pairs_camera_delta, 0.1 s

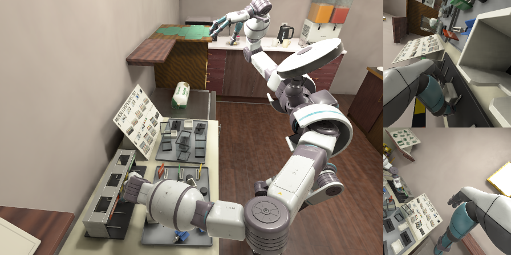R 168 -482 1164, -48 67 56, -81 -11 -57, 119, tips 21 -14 152, 30 130 154, 6 130 155. L -310 296 990, -64 58 51, -9 60 -80, 41, tips 21 -16 153, 21 -100 155, 9 -55 88. Base. Camera 867, 1 -81 -59

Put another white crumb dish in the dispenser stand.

R: position x=+0 y=+0 z=+0 | L: position x=+0 y=+0 z=+0 grip=+11 thumb thumb_x=+0 thumb_y=+8 thumb_z=+0 index index_x=+0 index_y=-7 index_z=+0 middle middle_x=+0 middle_y=+0 middle_z=+3 | base forward=+0 left=+0 turn_left=+0.0
